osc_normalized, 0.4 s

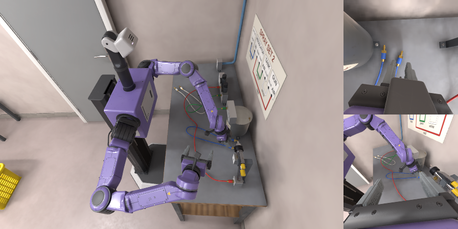R 435 -286 330, 17 89 -42, 99 -16 5, 94. L 599 -77 63, 42 -8 -90, -18 -98 0, 26. Base. Camera 460 -667 1080, -19 60 -77, 98 15 -12

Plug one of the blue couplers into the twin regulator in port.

[0.000, 0.000, 0.000, 0.000, 0.000, 0.000, -1.00, 0.047, 0.007, -0.183, 0.003, -0.001, -0.136, 0.45, 0.000, 0.000, 0.000]
